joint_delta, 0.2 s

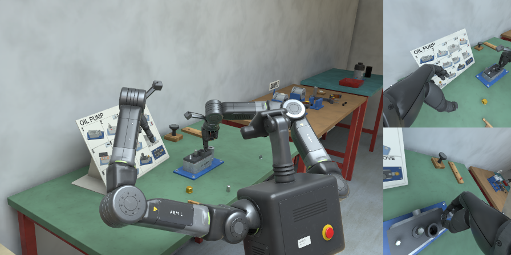R joints 149 10 -112 78 93 -87 90, 636 -45 85, -1 0 -100, 87 -49 -1, 6, tips 14 31 125, 16 60 126, 6 45 63, -10 43 56, -22 42 51. L joints 3 109 69 97 115 -88 52, 458 332 259, 8 -50 -86, -99 -17 1, 70, tips 15 -4 125, 24 -89 126, 6 -89 126, -10 -40 66, -22 -39 60. Torso joints 80. Base. Camera -636 844 714, 80 -51 -33, -52 -85 5

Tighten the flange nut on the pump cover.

R485585539566481617291506t501497500i499505500m500500502r500497503l500499501 L501501501499500499500501t500501500i500500500m500500500r500500500l501499500 B500500500
